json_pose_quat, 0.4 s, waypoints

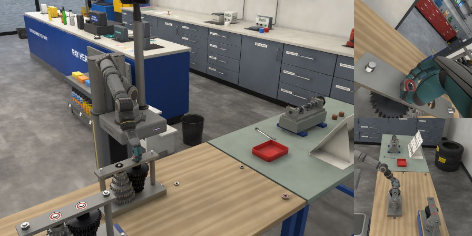R 548 -222 1016, 0 0 -100, 96 -26 0, 24, tips 13 20 104, 20 56 105, 5 58 106. Base. Camera 1612 -790 1733, -74 53 -41, 59 81 0
{"arm": {"position": [0.548, -0.222, 1.016], "rotation": [0.001, 0.795, 0.607, 0.002], "gripper": 0.024, "thumb": [0.013, 0.020, 0.104], "index": [0.020, 0.056, 0.105], "middle": [0.005, 0.058, 0.106]}, "base": [0.000, 0.000, 0.000]}

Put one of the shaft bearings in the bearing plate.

{"arm": {"position": [0.548, -0.221, 1.015], "rotation": [0.001, 0.795, 0.607, 0.001], "gripper": 0.025, "thumb": [0.013, 0.019, 0.104], "index": [0.020, 0.057, 0.105], "middle": [0.005, 0.059, 0.106]}}
